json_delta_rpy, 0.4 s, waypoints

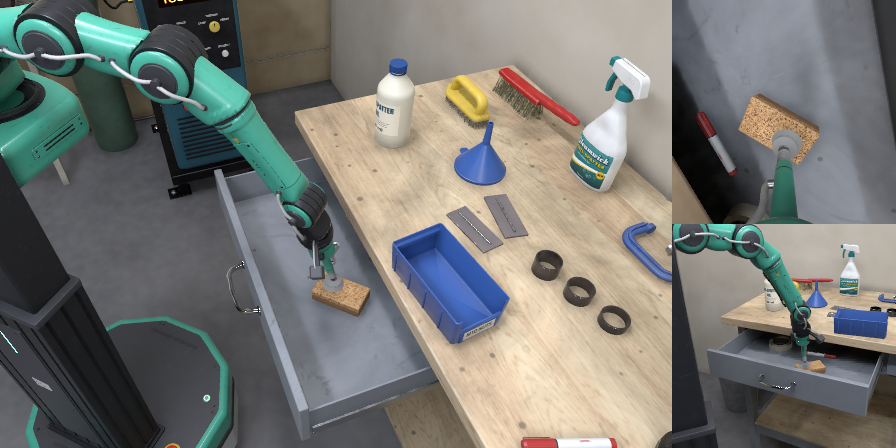R 232 -526 22, 17 -15 -97, -49 84 -22, 0. Camera -432 -815 967, 63 28 -72, 41 -91 1

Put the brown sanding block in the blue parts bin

{"arm": {"position": {"x": -15.6, "y": 6.6, "z": 156.2}, "rotation": {"roll": -9.4, "pitch": -1.3, "yaw": -11.7}}}
